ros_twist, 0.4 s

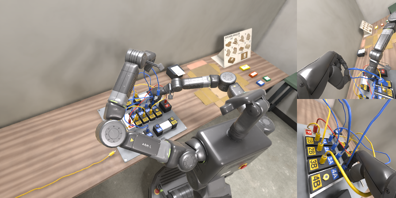R 523 119 899, 0 14 -99, 59 80 11, 0, tips 15 37 124, 25 60 128, 6 43 121, -11 43 56, -22 42 51. L 468 208 1270, 21 -21 -96, -68 68 -29, 0, tips 17 -38 107, 19 -52 108, 7 -45 63, -10 -43 56, -22 -42 51. Base. Camera -171 534 1863, 57 -31 -76, -37 -93 10

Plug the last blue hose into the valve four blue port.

right_twist: {linear: {x: 0.000, y: 0.000, z: 0.000}, angular: {x: 0.00, y: 0.00, z: 0.00}}
right_gripper: {position: 0.000}
right_thumb: {thumb_x: 0.000, thumb_y: 0.000, thumb_z: 0.000}
right_index: {index_x: 0.000, index_y: 0.000, index_z: 0.000}
right_middle: {middle_x: 0.000, middle_y: 0.000, middle_z: 0.000}
right_ring: {ring_x: 0.000, ring_y: 0.000, ring_z: 0.000}
right_little: {little_x: 0.000, little_y: 0.000, little_z: 0.000}
left_twist: {linear: {x: 0.003, y: 0.000, z: 0.000}, angular: {x: 0.00, y: 0.00, z: 0.00}}
left_gripper: {position: 0.000}
left_thumb: {thumb_x: 0.000, thumb_y: 0.000, thumb_z: 0.000}
left_index: {index_x: 0.000, index_y: 0.000, index_z: 0.000}
left_middle: {middle_x: 0.000, middle_y: 0.000, middle_z: 0.000}
left_ring: {ring_x: 0.000, ring_y: 0.000, ring_z: 0.000}
left_little: {little_x: 0.000, little_y: 0.000, little_z: 0.000}
cmd_vel: {linear: {x: 0.000, y: 0.000}, angular: {z: 0.000}}
